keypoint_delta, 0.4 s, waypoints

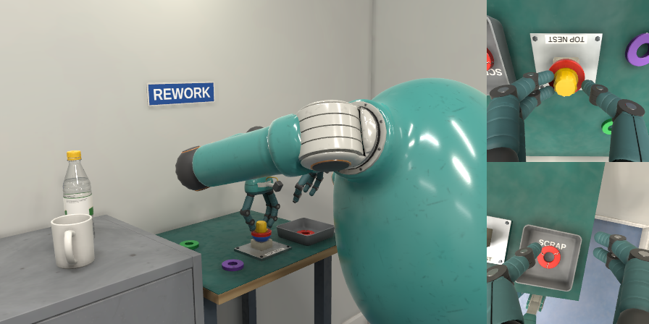R 174 341 1374, -31 90 29, 56 -8 82, 69, tips 0 -44 145, 12 42 147, -12 42 146. L 35 386 1228, 0 100 1, -77 0 -64, 36, tips 0 27 145, 12 -26 146, -12 -26 146. Base. Camera 1264, 0 17 99, 100 3 0

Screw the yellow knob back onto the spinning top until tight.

R500500500497500496502500504t500500500i500500500m500500500 L500500500506500507494501494t500495500i500504500m500503500 B500500500
